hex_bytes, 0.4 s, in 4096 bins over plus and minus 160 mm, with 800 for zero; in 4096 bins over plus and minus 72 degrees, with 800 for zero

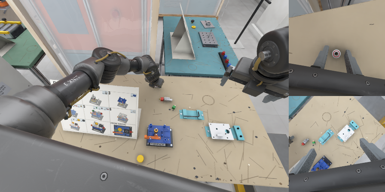R 307 315 243, 31 91 28, 80 -8 -60, 110. L 83 694 578, 21 91 37, 86 0 -50, 40. Base. Head 14 55. Camera 1575, 0 82 57, 100 0 0

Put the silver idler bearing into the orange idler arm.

80080080080080080000D7F580080B800800800FFF800800800800800
